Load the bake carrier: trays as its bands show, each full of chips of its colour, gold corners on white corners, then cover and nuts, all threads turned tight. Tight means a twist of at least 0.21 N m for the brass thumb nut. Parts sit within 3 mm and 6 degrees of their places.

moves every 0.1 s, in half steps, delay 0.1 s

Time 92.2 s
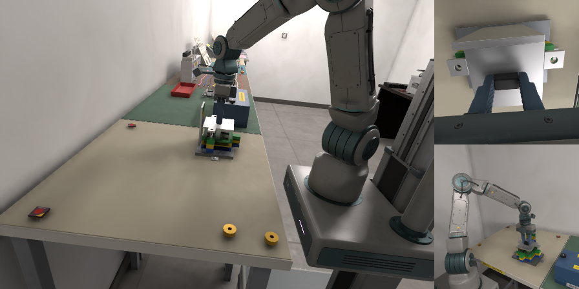C525 R509579455500600500506500600031e560480395

R501512498
R502514499
R500516500
R500512500
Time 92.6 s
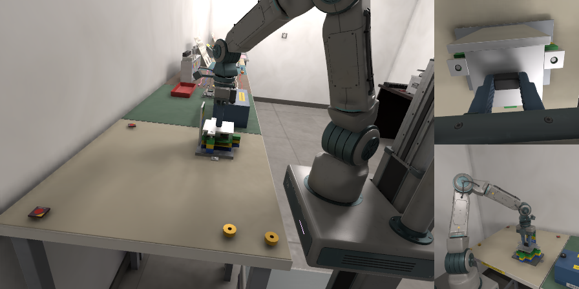C525 R509581454500600500506500600031e559480395

hold
hold
hold
R498502501
R498506501
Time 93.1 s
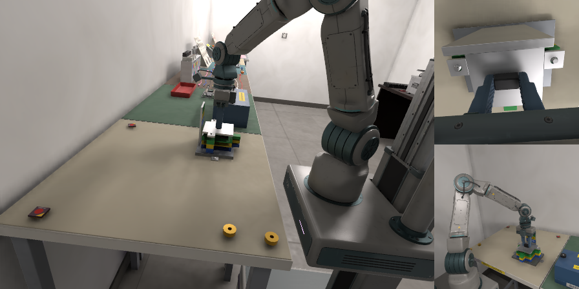C525 R509583454500600500506500600031e558481395

R500508500
R502508499
hold
R500504500
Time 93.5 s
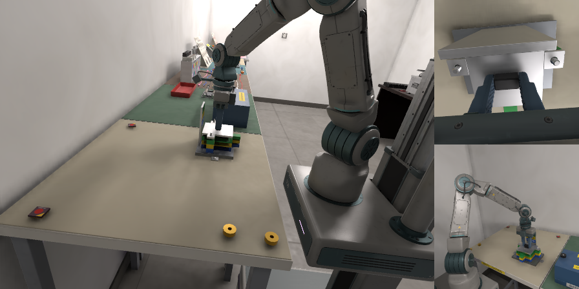C525 R509584454499600499506501600031e557481396

hold
hold
R501496502
R501490502
R500490500
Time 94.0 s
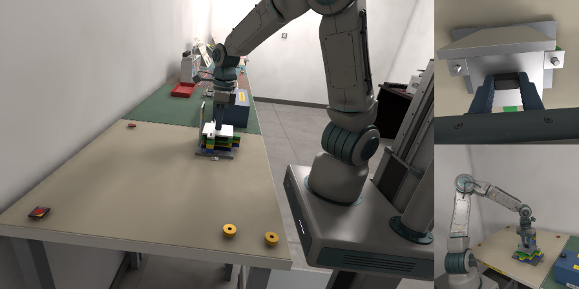C525 R509583454500600500506500600031e557481396

hold
R500498500
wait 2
R500500500
R500504500
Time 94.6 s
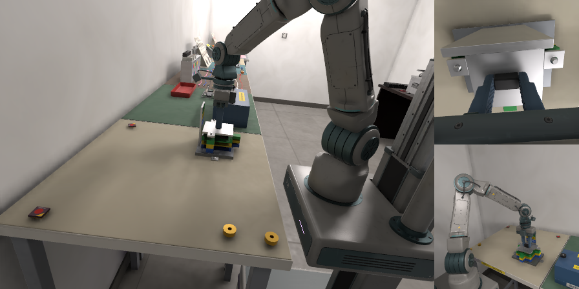C525 R509583454500600500506500600031e558481396

R500508500502500499500
R500508500
R502506499
hold
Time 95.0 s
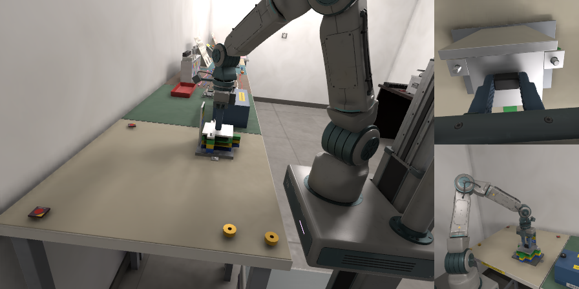C525 R509584454500600500506500600031e557481395

hold
R500498500
hold
hold
hold
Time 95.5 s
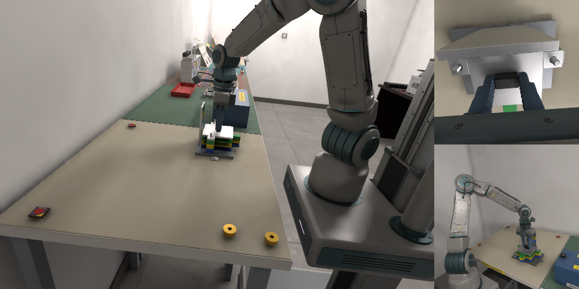C525 R509584454500600500506500600031e557481395

R500502500499500498510
hold
hold
hold
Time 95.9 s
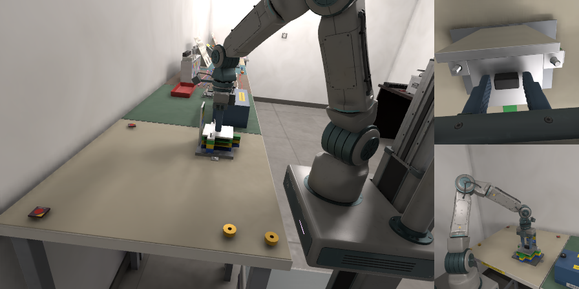C525 R509585454501600500506500600041e556481395

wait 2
R500478500
R501458496e528488495
R509448464e560476484
R519454424e598464494
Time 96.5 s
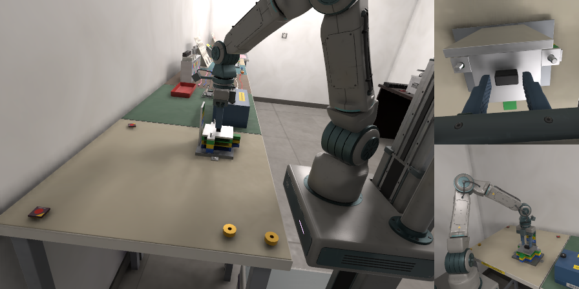C525 R509579454501600500506500600041e562479394

R518468390e629456532
R510480375498498501500e629462579
R497492366498492501500e599478591
R492496363500488500500e558492569
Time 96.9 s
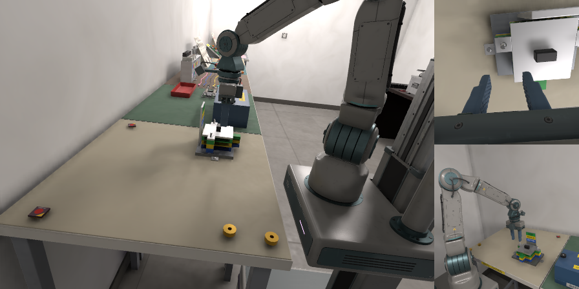C525 R512573432500600500505500600041e586472406

R492502361500486500500
R492506363500486500500
R495512365498484501500
R493518365498482501500
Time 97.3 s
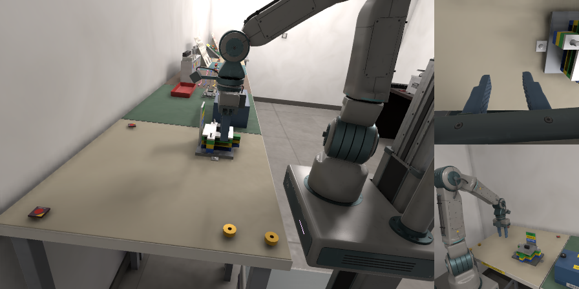C525 R511574408500600501497499600041e588472409

R493524367498482501500
R495530367498482501500e479512406
R500536369498484501500
R503544373498484501500
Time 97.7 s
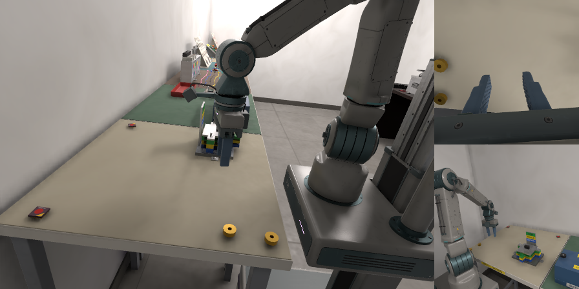C525 R511579378500600500483500599041e584474389

R510558383500484500500
R515566394500484500500
R520564420498488501500
R520552451498492501500
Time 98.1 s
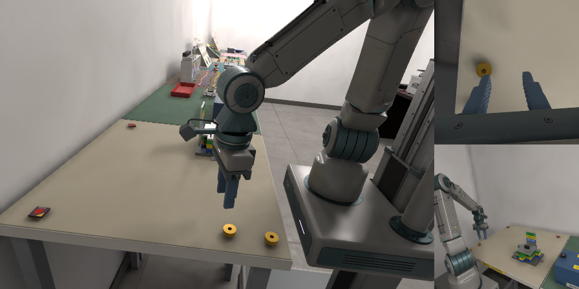C525 R513589357500600501473499596041e581478376

R513532480
hold
hold
hold
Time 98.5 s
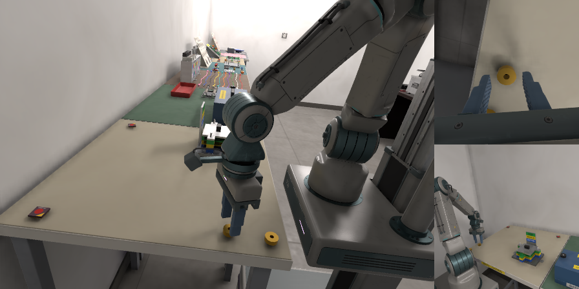C525 R516596350500600500470500595041e580480370

hold
R500512500e499506488
R502524499e495510481
R502526499
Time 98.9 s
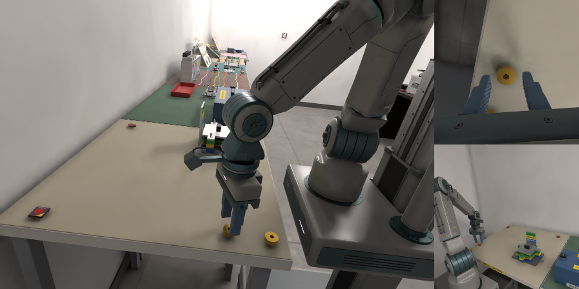C525 R516598350500600500470500595041e580481368

R500516500500500500479
hold
hold
hold
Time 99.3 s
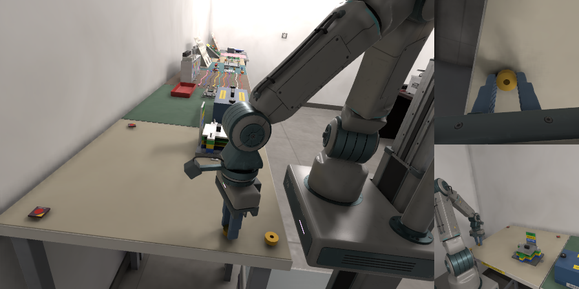C525 R517601350500600500470500595025e579482367

R501498502
R501486502500500500493
R500468506500498500504
R496450532498482501500
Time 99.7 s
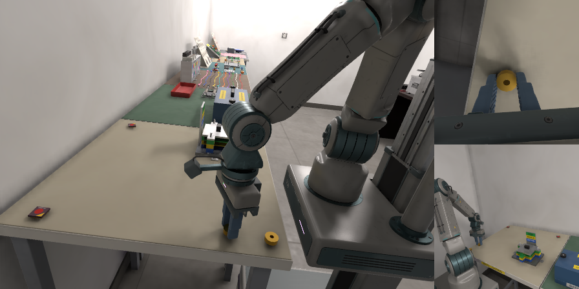C525 R517599350500600500470500595025e580481369

R492440564500464500500
R488440594500442500500
R485444607500428500500
R484454616500420500500
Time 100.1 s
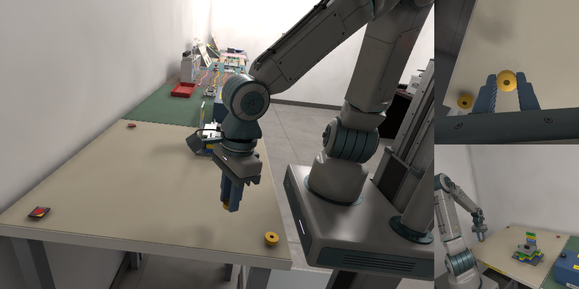C525 R514588364499600499444500583025e582475387

R485460620502418499500
R485468622502418499500
R483474623500418500500
R482480625500418500500
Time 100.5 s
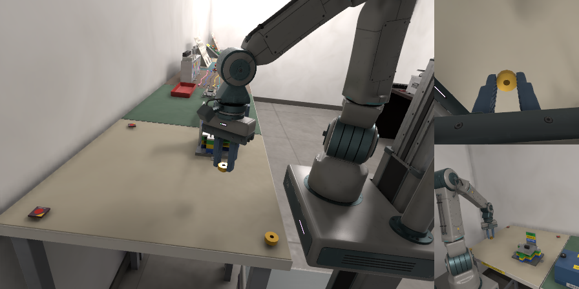C525 R511580385500600499411500546025e583473398

R484482624501418502500
R484488626502418501500
R484494626502418501500e471506493
R482502625502420499500
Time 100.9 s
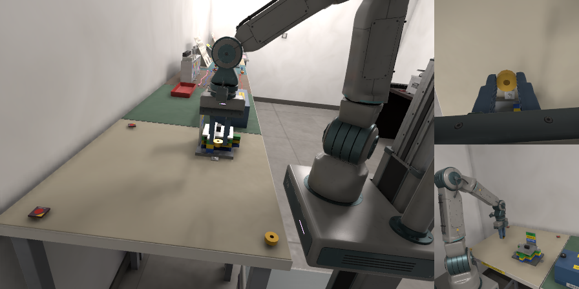C525 R508577410500600499400500492025e582472403

R485508620500424500500
R488514601501442502500
R491516575501464502500
R495510536502482501500
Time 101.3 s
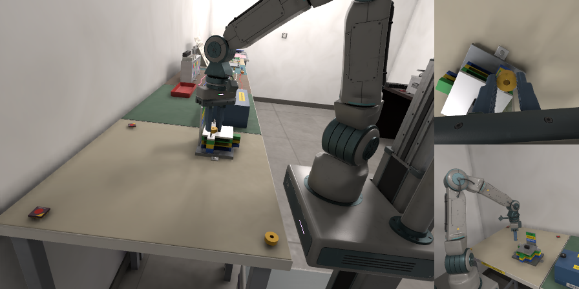C525 R504579436500600499418499443025e570475401

R497504513
hold
hold
hold
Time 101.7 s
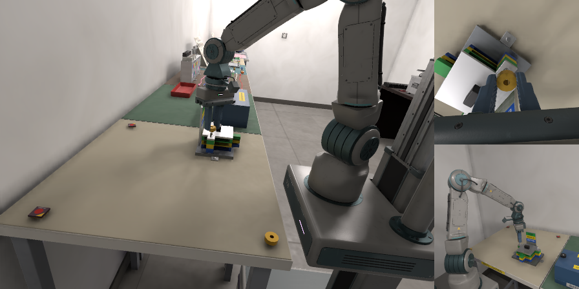C525 R503580439500600500421500439025e569476401

R500502500
R501506498
R501512498
R501516498
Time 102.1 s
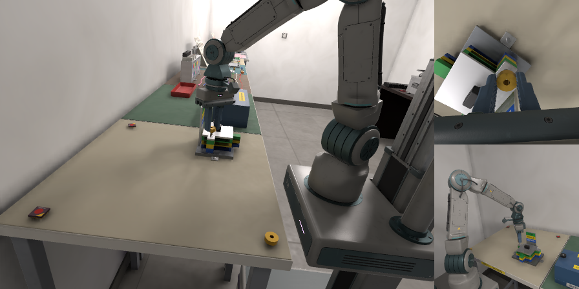C525 R503581438500600500421500439025e569476401

R500518500
R500516500
R500510500
hold
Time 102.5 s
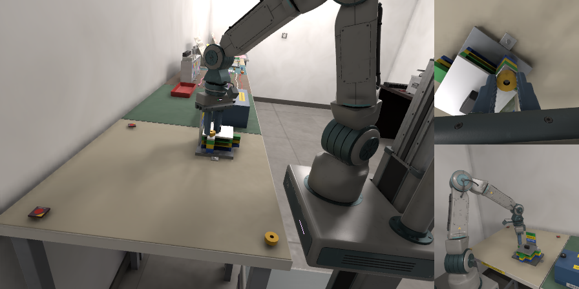C525 R503584438499600500421500439025e567476401

hold
R500502500500530500500
R498502501500564500500e488506480
R499502502500596500500
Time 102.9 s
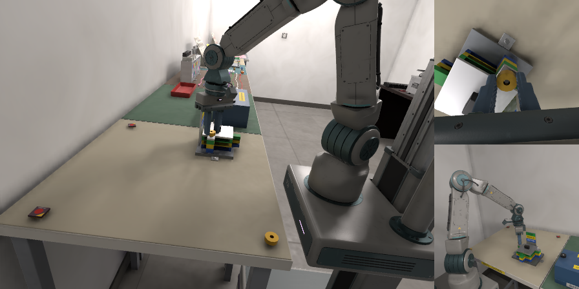C525 R503584438500600500414500449025e567476401

R499502502500614500500e480510466
R499502502500624500500
R501502502500626500500e475516455
R501502502500626500500
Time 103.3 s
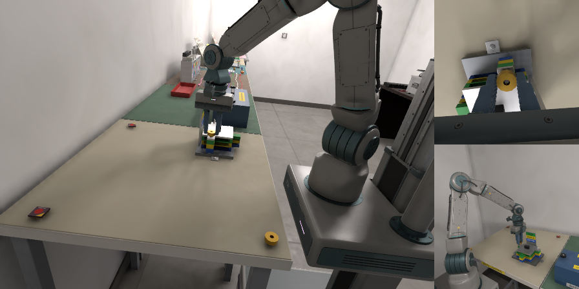C525 R503584438500600500403500523025e563478395

R501500502499626498500e468526444
R501500502499624498500
R501500502499624498500e461536438
R501500502500626500500
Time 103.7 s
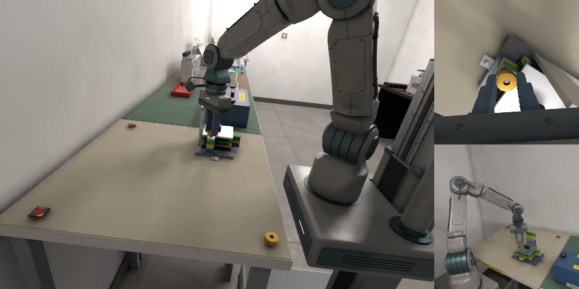C525 R503584438500600499453500589025e558483385

R501500502500626500500e456548437
R501500502500624500500
R501500502499624498500e453558442
R501500502499624498500
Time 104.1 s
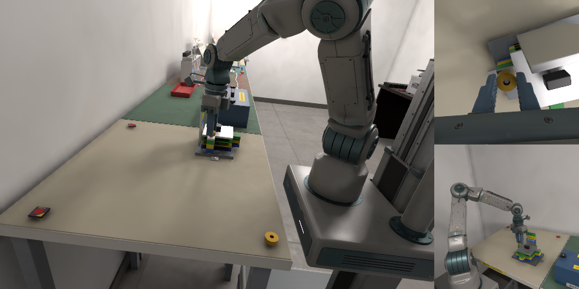C525 R503584438499600499547501588025e548494370

R501500502499624498500e454562450
R501500502502622499500
R501498502502622499500e458566460
R501498502500624500500
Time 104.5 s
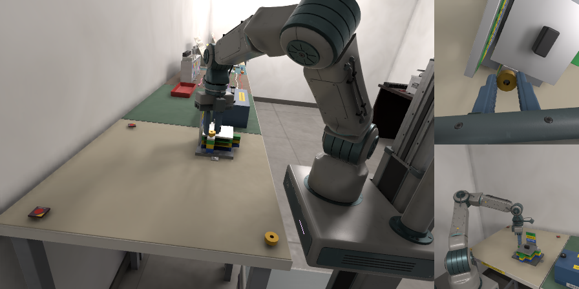C525 R503584438500600500597501523025e540506361

R500498500500624500500e461566471
R500498500500624500500
R498498501500624500500e464564483
R498498501500624500500
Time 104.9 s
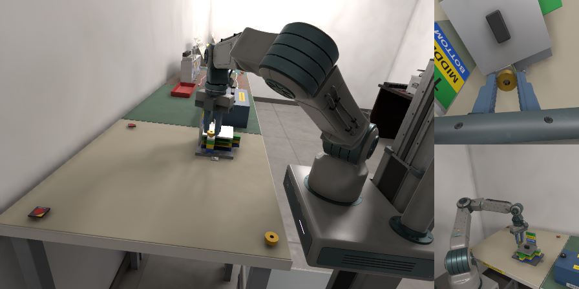C525 R503584438500600500587500451025e534516357

R498498501500622500500e468562490
R498498501500622500500
R499498502500620500500e472558495
R499498502500608500500
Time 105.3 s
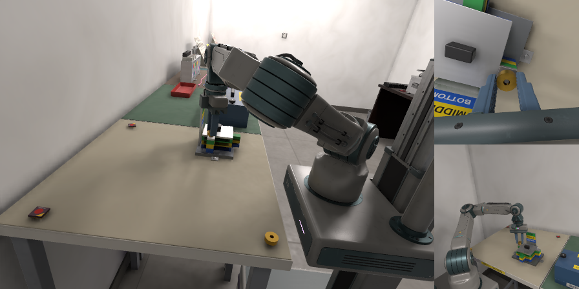C525 R503584438500600500521499402025e528528355

R497498503501588502510
R497498503501552502509e490524501
hold
hold
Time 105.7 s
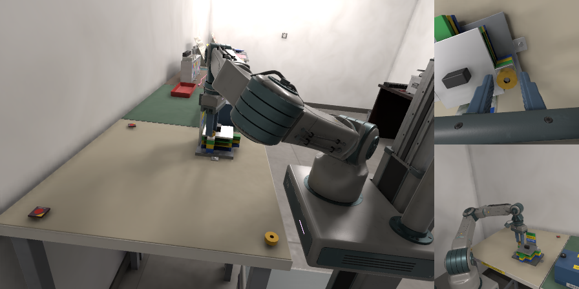C525 R503584439499600500470499405034e524535354

hold
R502500499
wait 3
R500502500500470500500
R502502499500438500500
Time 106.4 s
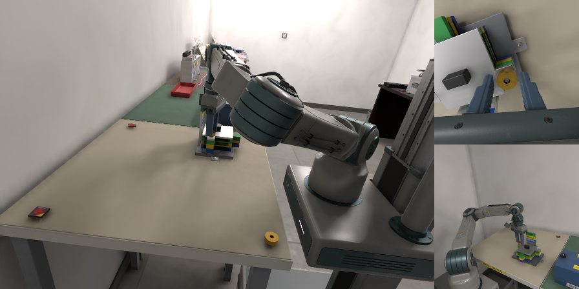C525 R503584438499600500470500405034e524536354

R501502498500406500500e518460499
R502500499502390499500
R500500500502382499500e524450504
R500500500500380500500
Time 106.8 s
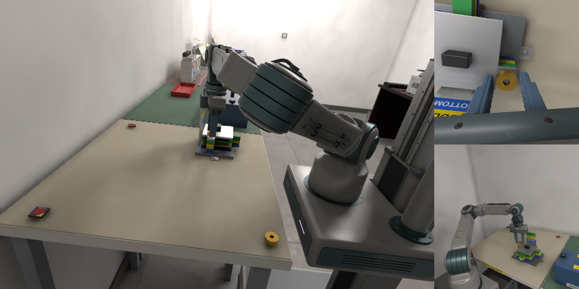C525 R503584438500600500536500407034e529526355

R500500500500378500500e528444513
R500500500500378500500
R500500500502378499500
R500498500502380499500e534440520
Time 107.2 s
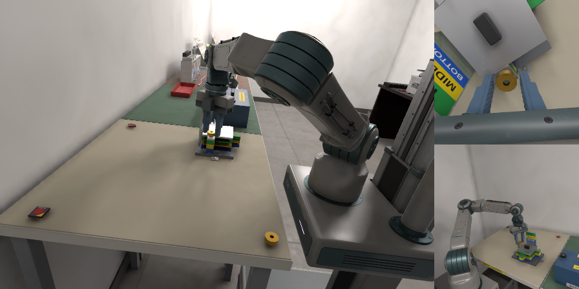C525 R503585438500600499589500455034e533517357

R500498500502380499500
R500500500500380500500e535442530
R500500500500378500500
R501500502500378500500e538444540
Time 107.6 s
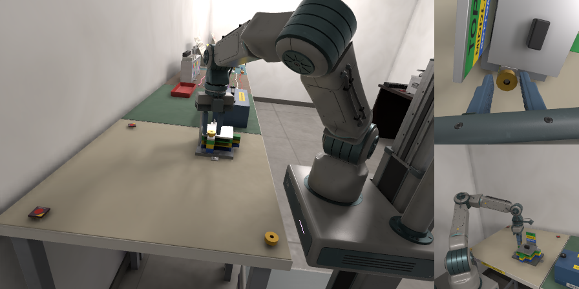C525 R503584438500600500593500536034e541505362

R500500500500378500500
R500500500500380500500e540446547
R500498500500380500500
R500500500500380500500e539452552
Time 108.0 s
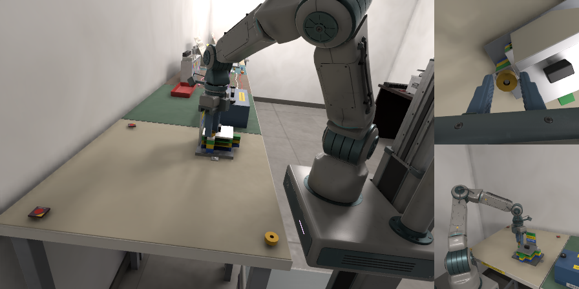C525 R503584438500600499526501597034e551490374

R500500500500378500500
R501500502500378500500e537462554
R500498500501378502500
R500500500501380502500e532472551
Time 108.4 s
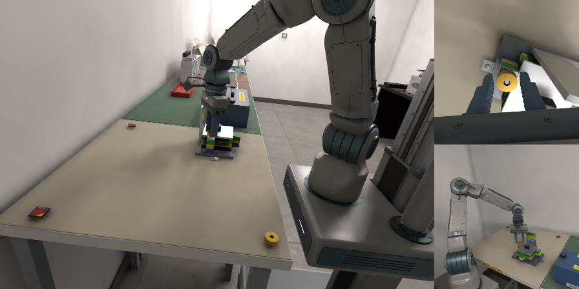C525 R503584439500600499445501584034e558482385

R500500500500380500500
R500500500500380500500e522482544
R500500500500380500500
R500500500501382502500
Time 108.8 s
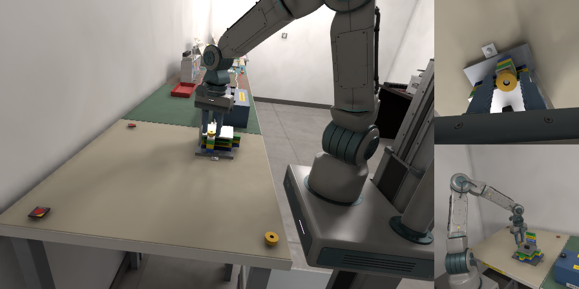C525 R503584439500600499401500516034e563478395

R500500500501396502500e516490527
R500498500500416500486
R500500500500450500500
R500500500500480500500
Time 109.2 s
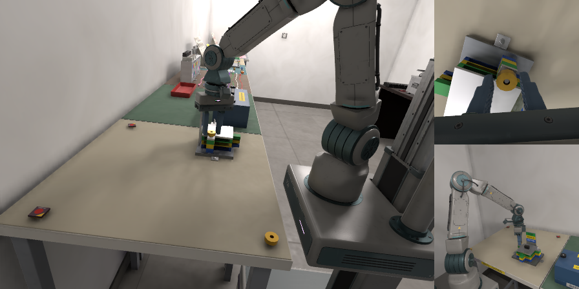C525 R503584438500600500413500451026e565477399

hold
R500500500500504500493
R500500500500530500504
R500500500500562500500
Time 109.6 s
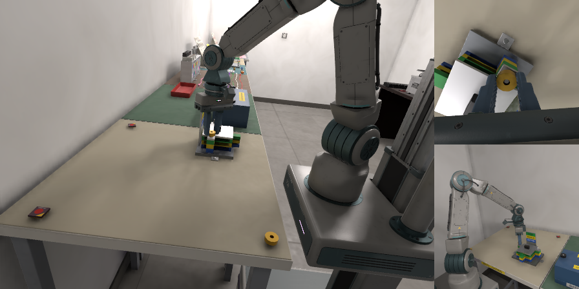C525 R503584439500600500414500449025e565477399

R500500500500592500500e489508474
R500500500500610500500
R500500500500620500500e478514458
R500500500500622500500
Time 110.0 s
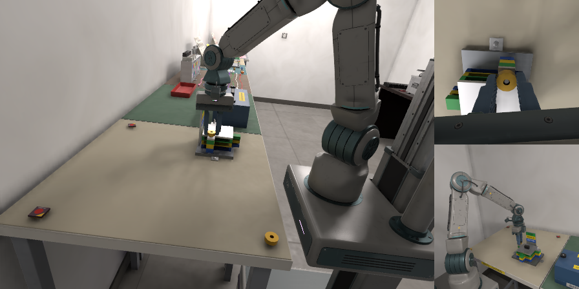C525 R503584439500600500401500512025e562479393

R500500500499622498500e472522450
R500500500500620500500
R500500500500620500500e465532441
R500500500499620498500
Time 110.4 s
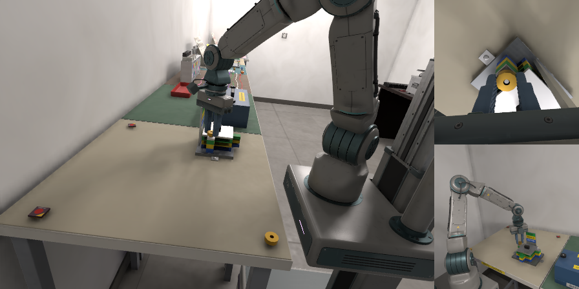C525 R503584438499600500434500576025e559482386

R500500500499622498500e457544439
R500500500500622500500
R500500500500622500500e458552443
R501500502500620500500
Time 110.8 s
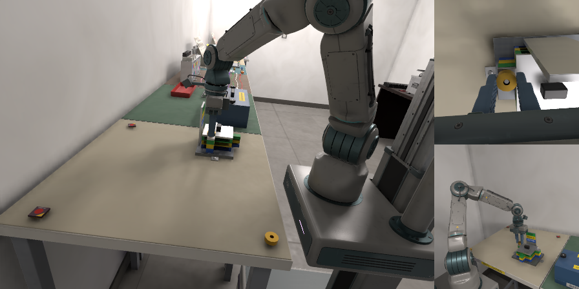C525 R503584438499600500523501597025e549492372

R501500502500620500500e455560450
R500500500500620500500
R500500500500622500500e458564459
R500500500500622500500
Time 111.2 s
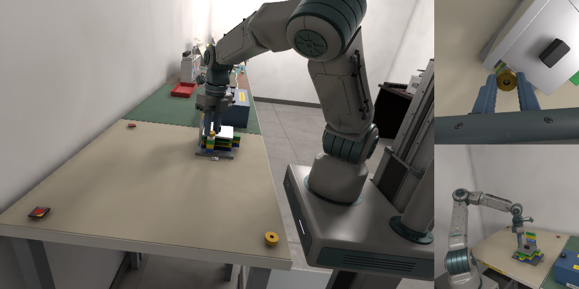C525 R503585438499600500587501549025e541504362

R500500500500622500500e461564469
R500500500500620500500
R500500500498620501500e463564479
R500500500498622501500
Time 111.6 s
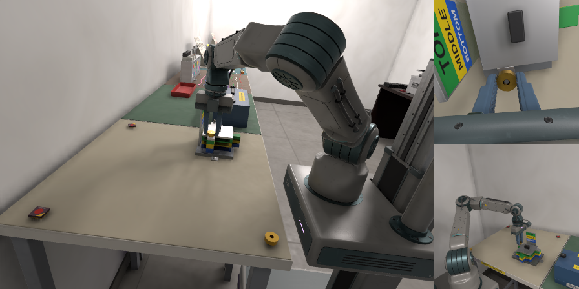C525 R503585438500600500598500478025e535513358

R500500500500622500500e468562488
R500500500500622500500
R500500500500620500500e471560493
R500500500498618501500
